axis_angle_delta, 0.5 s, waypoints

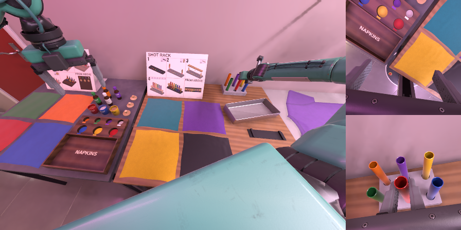R 629 -726 961, 69 -33 -65, -43 -90 0, 19. L 515 138 1192, 0 0 -100, 0 -100 0, 110. Base. Camera 127 -29 1418, 60 -22 -77, -35 -94 0

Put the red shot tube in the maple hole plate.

right position: -7.3 3.3 4.7; rotation: -0.27 0.07 0.96 1.6; gripper: 1.5
left position: 0.0 0.0 0.0; rotation: -0.91 -0.39 0.10 0.1
base: 0.0 0.0 0.0
